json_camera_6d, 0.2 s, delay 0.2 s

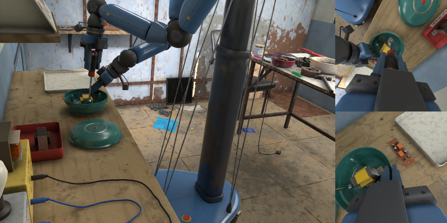R -339 -97 1336, -76 58 29, 5 -39 92, 10. L -297 -179 1175, -17 93 34, -64 15 -75, 33. Base. Camera 1350, 8 -91 -41
{"right": {"position": [-0.339, -0.097, 1.336], "rotation": [-0.643, -0.715, -0.274, 0.048, -0.395, 0.917], "gripper": 0.010}, "left": {"position": [-0.297, -0.179, 1.175], "rotation": [0.747, 0.343, -0.570, -0.643, 0.154, -0.750], "gripper": 0.033}, "base": [0.000, 0.000, 0.000]}

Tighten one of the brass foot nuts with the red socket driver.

{"right": {"position": [-0.339, -0.097, 1.337], "rotation": [-0.644, -0.712, -0.280, 0.058, -0.410, 0.910], "gripper": 0.000}, "left": {"position": [-0.296, -0.163, 1.184], "rotation": [0.748, 0.341, -0.569, -0.639, 0.138, -0.757], "gripper": 0.000}, "base": [0.000, 0.000, 0.000]}
